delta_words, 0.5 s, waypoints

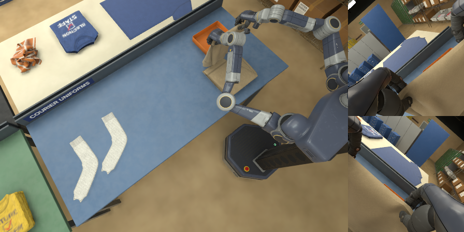R 389 926 904, -15 98 11, -68 -19 71, 3, tips 19 45 121, 20 64 126, 4 61 125, -13 56 122, -28 57 109. L 234 925 790, -7 98 17, 48 18 -86, 4, tips 16 -42 122, 20 -62 126, 4 -60 126, -13 -55 122, -28 -55 109. Base. Camera 2016, -1 94 33, 100 1 0

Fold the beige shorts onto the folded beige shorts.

R left 2 up 1 near 2 tipaway 0 close 3t501522488i500478492m501492496r500500499l500500500 L left 2 up 1 near 2 tipaway 0 close 4t504472485i501521492m501511495r501501500l500500500 B500500500
